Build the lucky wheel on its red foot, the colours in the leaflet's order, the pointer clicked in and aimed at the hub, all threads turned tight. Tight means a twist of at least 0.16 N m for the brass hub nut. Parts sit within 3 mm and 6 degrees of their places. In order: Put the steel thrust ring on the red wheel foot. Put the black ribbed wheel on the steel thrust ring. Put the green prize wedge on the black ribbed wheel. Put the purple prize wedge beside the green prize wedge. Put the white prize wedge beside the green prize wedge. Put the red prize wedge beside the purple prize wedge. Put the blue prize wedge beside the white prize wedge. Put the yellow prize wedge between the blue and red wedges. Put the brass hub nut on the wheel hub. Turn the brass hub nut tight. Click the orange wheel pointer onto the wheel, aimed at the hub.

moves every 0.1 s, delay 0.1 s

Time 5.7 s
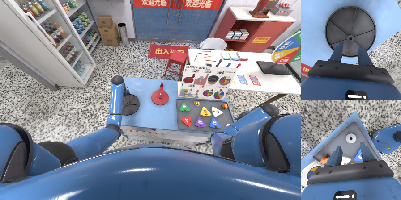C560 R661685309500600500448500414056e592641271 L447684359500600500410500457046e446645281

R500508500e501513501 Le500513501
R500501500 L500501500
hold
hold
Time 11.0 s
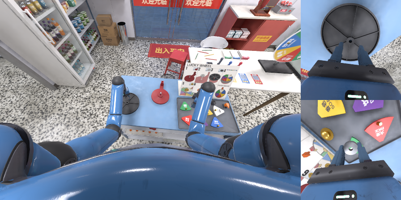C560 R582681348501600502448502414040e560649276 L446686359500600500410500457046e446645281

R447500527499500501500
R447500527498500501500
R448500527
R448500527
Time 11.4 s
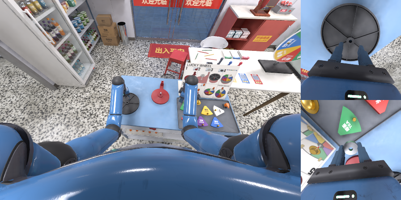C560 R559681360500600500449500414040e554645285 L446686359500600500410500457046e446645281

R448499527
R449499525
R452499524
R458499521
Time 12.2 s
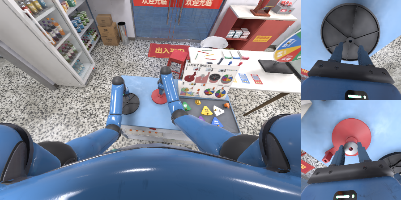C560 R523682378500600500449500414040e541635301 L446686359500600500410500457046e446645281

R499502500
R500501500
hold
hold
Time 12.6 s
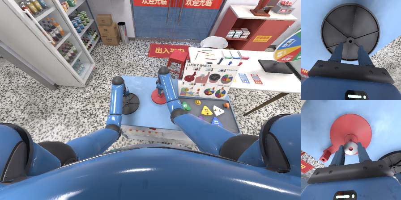C560 R522683378500600500448500414040e541635301 L446686359500600500410500457046e446645281

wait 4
R501500499 L500501499
R501502498 L500503499
R501503498 L500505500
R501504499 L500505500
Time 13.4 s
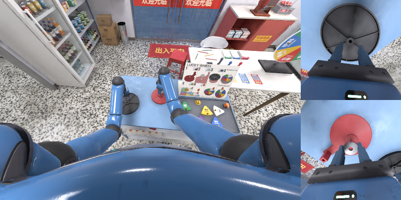C560 R522684378500600500449500414040e541635301 L446687358500600500410500457046e446645280

R501505500 L501505500
R500505500 L501505500
R500505499 L500505500
R500505499 L500505499
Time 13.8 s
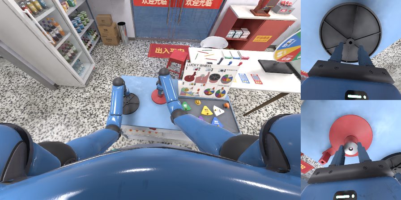C560 R522686378500600500448500414040e541636301 L447690359500600500410500457046e446645280

R500504500 L500505499
R500504500 L500504500501499500500
R500505500 L500504500
R500505500 L500505500500500500500
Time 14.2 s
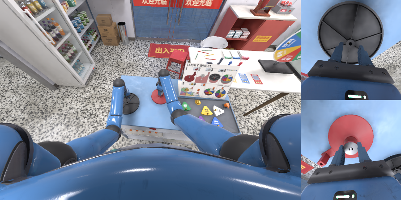C560 R522689378500600500449500414040e541636300 L447692359500600501410500457046e446646279

R500505500 L501505499
R500505500 L501505500
R500505499 L500505500
R500504499 L500505500
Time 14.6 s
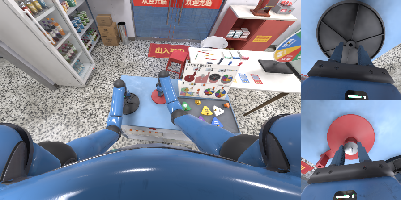C560 R522691378500600500449500414040e541636300 L447694359500600500410500457046e446646279

R500504500 L500505499
R500505500 L500505499
R500505500 L500505500
R500505500 L500505500
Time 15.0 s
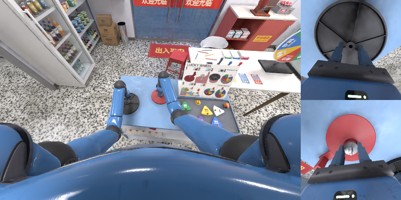C560 R522694378500600500449500414040e541636300 L447697359500600500410500457046e446646279

R500503500 L500505499
L500505499
R500500499 L500503500
hold
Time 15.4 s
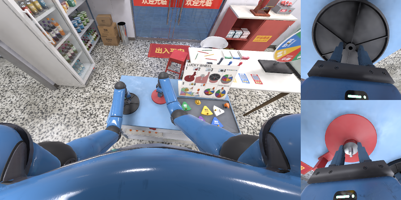C560 R522695378500600500448500414040e541636300 L447699358500600500410500457046e446646279

L500500500
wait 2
R500500500500500500514 L500500500500500500460
L500500500500500500460
L500500500500500500460
L500500500500500500460
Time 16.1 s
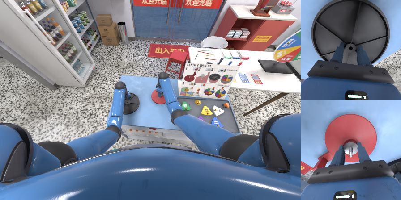C560 R522695378500600500449500414040e541636300 L447699359500600500410500457032e446646279

hold
hold
R500494500 L500494500
R500484500 L500483500
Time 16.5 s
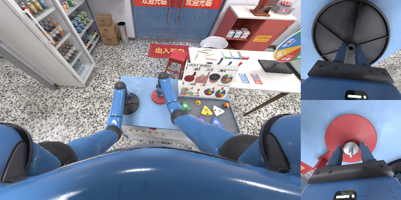C560 R522694378500600500449500414054e541636300 L447698358500600500410500457031e446646279

R503473498 L502468501
R508464494500498500500 L504456501500499500500
R520470486500495500500 L517455503500494500500
R536486476500491500500 L536466508500487500500
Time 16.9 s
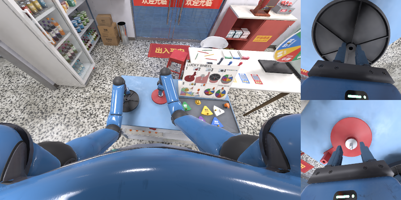C560 R527681375500600500452500413054e543638298 L450682359500600500412500453031e448645282

R547498469499488500500 L549480512500482500500
R549501468499487500500 L556491514500480500500
R549501468500487500500 L558497514500480500500
R548501468502487499500 L557498514501480500500
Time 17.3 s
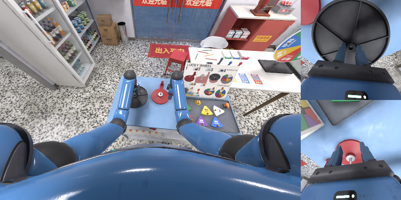C560 R547680362499600501469500405054e551645285 L473678365499600499429499430031e456640290

R547501468502488499500 L556498514501480500500
R546500468502488499500 L556498514500479499500
R542502471502489499500 L557498514501479499500
R537507475500490499500 L556498513501480500500
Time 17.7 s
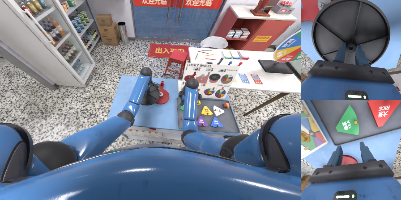C560 R567681349499600505486504401054e557650272 L498678372499600500455499411031e468631299

R529511481497493499500 L552498513501482500500
R517514489496496499500 L546498512501484499500
R507514495497498500500 L536500510500487499500
R502509499 L526502507500490499500
